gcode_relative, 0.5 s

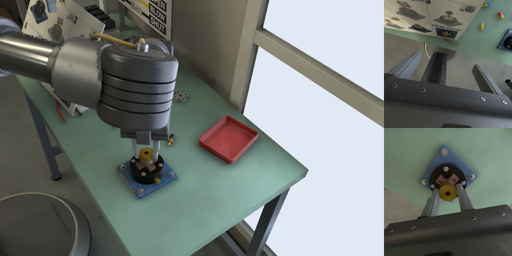R 364 -421 85, 0 0 -100, 76 -65 0, 35. L 314 -34 351, 0 0 -100, 0 -100 0, 110. Camera 53 -922 749, 49 53 -70, 78 -62 7

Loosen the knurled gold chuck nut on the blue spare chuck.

T1 G91 G1 X0.1 Y-0.3 Z0.3 A0.0 B0.0 C58.0 S25.1
